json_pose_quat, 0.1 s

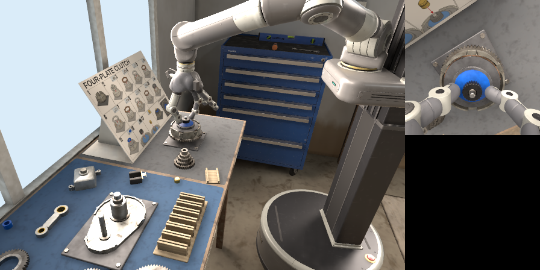R 682 155 99, 0 0 -100, -68 -73 0, 36, tips 0 -30 176, 30 124 157, 0 29 178, -30 125 157. Camera 548 1079 570, 6 -86 -51, -99 -10 4
{"arm": {"position": [0.682, 0.155, 0.099], "rotation": [0.000, -0.931, 0.366, 0.003], "gripper": 0.036, "thumb": [0.000, -0.030, 0.176], "index": [0.030, 0.124, 0.157], "middle": [0.000, 0.029, 0.178], "ring": [-0.030, 0.125, 0.157]}}

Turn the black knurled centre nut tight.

{"arm": {"rotation": [-0.001, -0.986, 0.164, 0.003], "index": [0.030, 0.125, 0.157], "middle": [0.000, 0.028, 0.178], "ring": [-0.030, 0.124, 0.158]}}
